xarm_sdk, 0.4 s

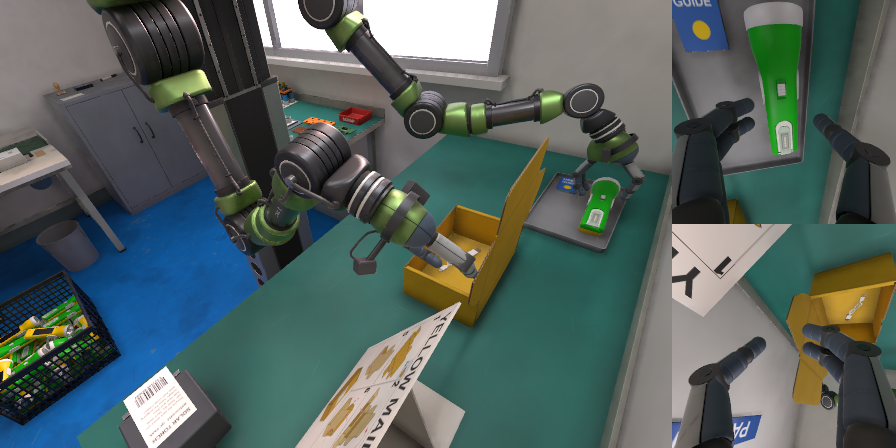R 626 -162 258, 45 46 -77, -88 35 -31, 40, tips 0 -29 145, 12 28 146, -12 28 146. L 749 423 80, 19 5 -98, 98 -12 18, 65, tips 0 42 146, 12 -40 147, -12 -40 147. Base. Camera 745 -477 602, -57 52 -63, 74 66 -12
right.set_servo_cartesian([625.5, -161.6, 258.2, -158.0, 34.1, -98.8])
right.set_gripper_position(269)
right.move_thumb(0.0, -28.9, 145.1)
right.move_index(11.5, 28.2, 146.3)
right.move_middle(-11.5, 28.1, 146.4)
left.set_servo_cartesian([749.3, 423.3, 79.9, 169.7, -4.3, 83.7])
left.set_gripper_position(441)
left.move_thumb(0.0, 42.1, 145.6)
left.move_index(11.5, -40.4, 146.8)
left.move_middle(-11.5, -40.5, 146.7)
base.move(0.0, 0.0, 0.0)

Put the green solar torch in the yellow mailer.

right.set_servo_cartesian([625.3, -161.6, 258.3, -158.1, 34.0, -98.9])
right.move_thumb(0.0, -28.3, 145.3)
right.move_index(11.5, 28.3, 146.3)
right.move_middle(-11.5, 29.1, 146.1)
left.set_servo_cartesian([754.0, 426.0, 76.7, 171.6, -0.3, 91.5])
left.set_gripper_position(445)
left.move_thumb(0.0, 42.4, 145.6)
left.move_index(11.5, -41.1, 146.8)
left.move_middle(-11.5, -40.7, 146.7)
